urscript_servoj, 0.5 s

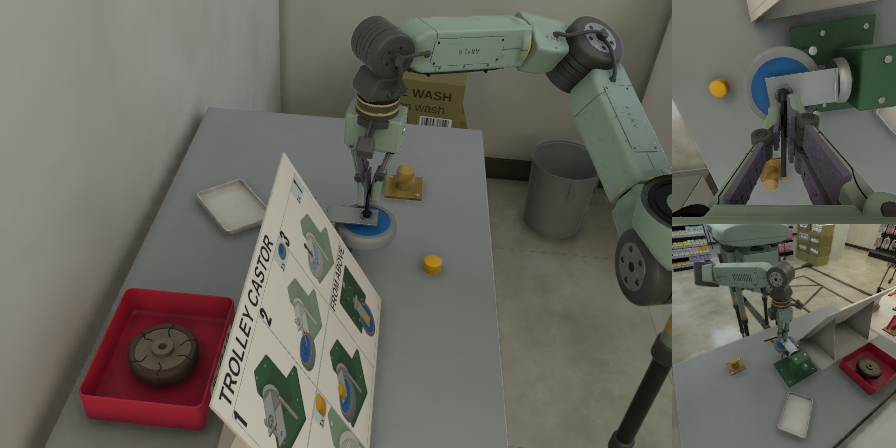R joints 73 114 -74 104 -63 98 -48, 657 -115 958, 1 1 -100, 100 -10 1, 5. Torso joints 562. Base. Camera 582 824 1653, 10 -77 -63, -99 -16 3
servoj([1.2790, 1.9858, -1.2873, 1.8220, -1.0949, 1.7090, -0.8352])
rq_move(245)
set_torso([0.562])
set_base([0.000, 0.000, 0.0000])

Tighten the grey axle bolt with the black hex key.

servoj([1.2974, 2.0022, -1.2801, 1.8736, -1.0646, 1.6905, 0.3947])
rq_move(255)
set_torso([0.564])
set_base([0.000, 0.000, 0.0001])
